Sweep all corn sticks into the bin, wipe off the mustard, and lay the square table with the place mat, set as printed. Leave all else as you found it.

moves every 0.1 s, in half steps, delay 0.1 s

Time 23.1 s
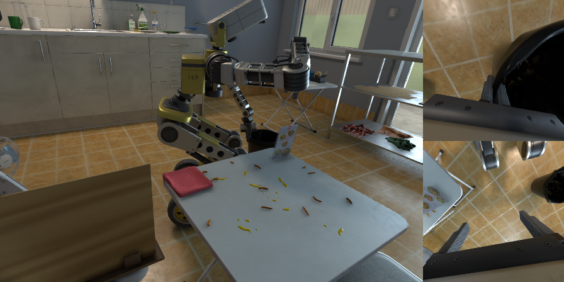C525 R592573538500600500494500600110e573540472 L573690666512599501599488504006e526580688

B501500499
B502500498
B503500497
B503500497
B504500496
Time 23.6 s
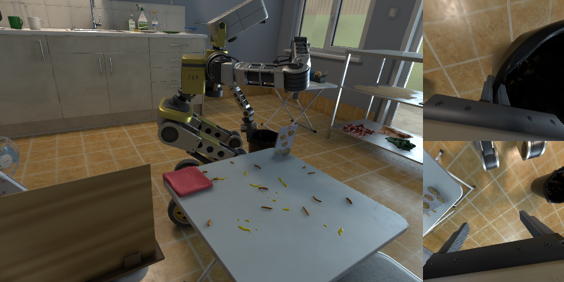C525 R592573538500600500495500600110e573540472 L574690666512599501599488504006e527580688

B504500496
B505500495
B506500494
B507500493
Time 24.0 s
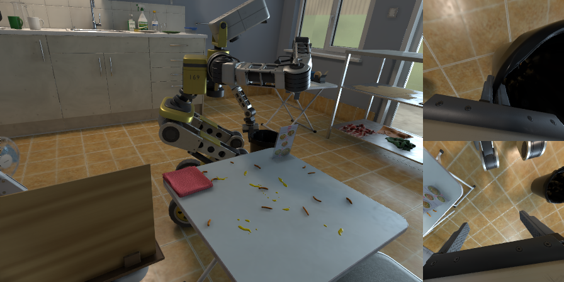C525 R594573537500600500496500600110e574540471 L577690665512599500599488503006e530580687

B507500493
B508500493
B508500492
B509500491
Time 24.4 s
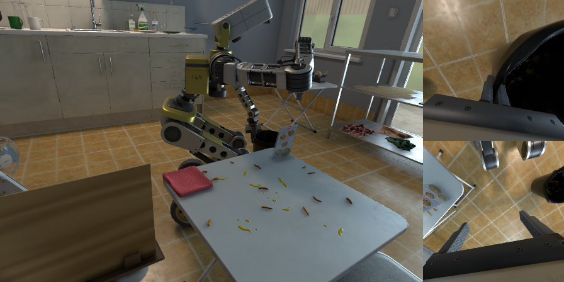C525 R596573535500600500498500600110e575540470 L582690664512599500599488501006e536580687

B509500491
B509500491
B510500490
B510500489
